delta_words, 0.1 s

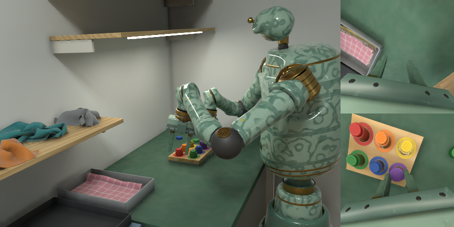R 132 511 1520, -21 98 -1, -4 0 100, 34. L 8 428 1180, -21 98 2, 97 21 -12, 51. Base. Camera 579, -1 24 97, 100 5 0

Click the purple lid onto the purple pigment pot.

R down 2 tipaway 0 close 34 L right 0 B500500500
